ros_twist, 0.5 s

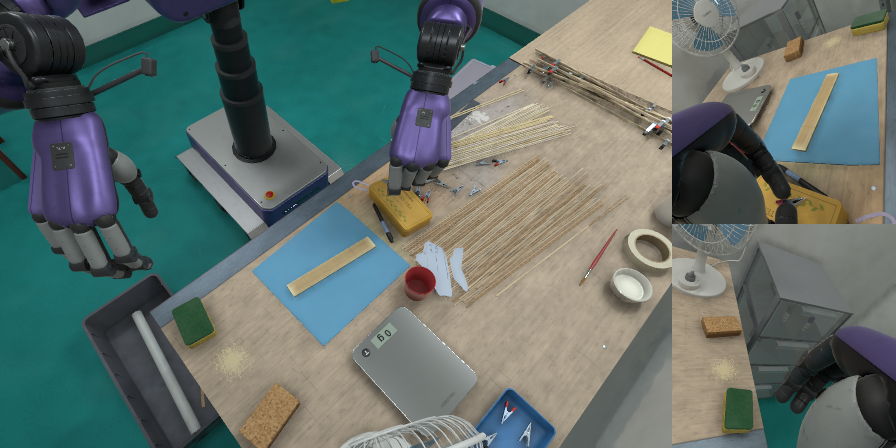R 692 -608 230, 3 9 -100, 79 -62 -3, 88, tips 26 25 218, 37 139 219, 7 139 219, -22 140 212, -48 143 191. L 856 -62 80, -6 -7 -100, -63 78 -2, 0, tips 27 -65 196, 31 -99 198, 11 -79 109, -17 -75 98, -39 -73 89. Camera 1225 -600 866, -40 37 -84, 67 74 0

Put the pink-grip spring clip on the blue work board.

right_twist: {linear: {x: 0.000, y: 0.000, z: 0.000}, angular: {x: 0.00, y: 0.00, z: 0.00}}
right_gripper: {position: 0.088}
right_thumb: {thumb_x: 0.000, thumb_y: 0.000, thumb_z: 0.000}
right_index: {index_x: 0.000, index_y: 0.000, index_z: 0.000}
right_middle: {middle_x: 0.000, middle_y: 0.000, middle_z: 0.000}
right_ring: {ring_x: 0.000, ring_y: 0.000, ring_z: 0.000}
right_little: {little_x: 0.000, little_y: 0.000, little_z: 0.000}
left_twist: {linear: {x: -0.037, y: -0.231, z: -0.018}, angular: {x: 0.03, y: -0.03, z: 0.00}}
left_gripper: {position: 0.000}
left_thumb: {thumb_x: 0.000, thumb_y: 0.000, thumb_z: 0.000}
left_index: {index_x: 0.000, index_y: 0.000, index_z: 0.000}
left_middle: {middle_x: 0.000, middle_y: 0.000, middle_z: 0.000}
left_ring: {ring_x: 0.000, ring_y: 0.000, ring_z: 0.000}
left_little: {little_x: 0.000, little_y: 0.000, little_z: 0.000}
